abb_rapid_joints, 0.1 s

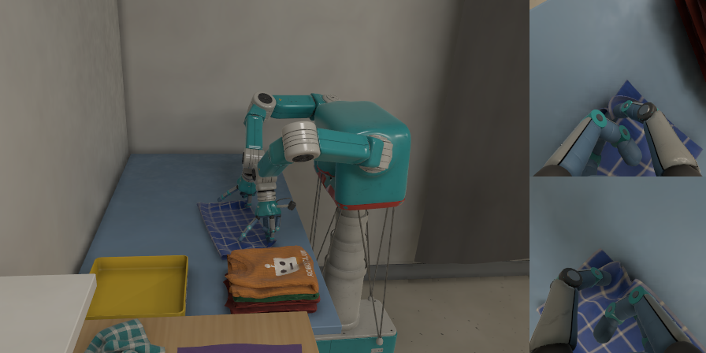R joints 105 7 -99 75 100 -88 -13, 421 2 32, 7 -40 -91, -14 90 -40, 28, tips 0 -19 120, -17 0 79, 0 23 123, -98 0 106. L joints 105 54 -116 120 91 -76 2, 367 282 23, -7 40 -91, -16 90 41, 0, tips 0 3 119, -17 0 79, 0 -9 123, -98 0 106. Torso joints 353. Base. Camera 592 1574 786, -14 -91 -38, -99 13 4
T_ROB_R: MoveAbsJ [105.5,7.0,-99.5,75.0,99.9,-88.0,-13.3], vmax, fine, tool0;
T_ROB_R: g_MoveTo 28.4;
T_ROB_R: Set_thumb [0.0,-19.1,119.8];
T_ROB_R: Set_index [-17.3,0.0,78.9];
T_ROB_R: Set_middle [0.0,22.7,123.2];
T_ROB_R: Set_ring [-98.1,0.0,106.4];
T_ROB_L: MoveAbsJ [104.7,53.5,-116.4,120.3,91.4,-75.8,1.8], vmax, fine, tool0;
T_ROB_L: g_MoveTo 0.0;
T_ROB_L: Set_thumb [0.0,2.5,119.4];
T_ROB_L: Set_index [-17.1,0.0,79.3];
T_ROB_L: Set_middle [0.0,-9.3,123.4];
T_ROB_L: Set_ring [-98.1,0.0,106.3];
Set_torso [353.3];
Set_base [0.0,0.0,0.0];

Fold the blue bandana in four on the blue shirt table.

T_ROB_R: g_MoveTo 30.2;
T_ROB_R: Set_thumb [0.0,-21.1,121.8];
T_ROB_R: Set_index [-17.3,0.0,79.5];
T_ROB_R: Set_middle [0.0,23.1,123.2];
T_ROB_R: Set_ring [-97.8,0.0,106.4];
T_ROB_L: Set_thumb [0.0,0.3,118.3];
T_ROB_L: Set_index [-17.3,0.0,79.5];
T_ROB_L: Set_middle [0.0,-1.4,119.1];
T_ROB_L: Set_ring [-98.3,0.0,106.1];
Set_base [-0.2,0.0,0.0];
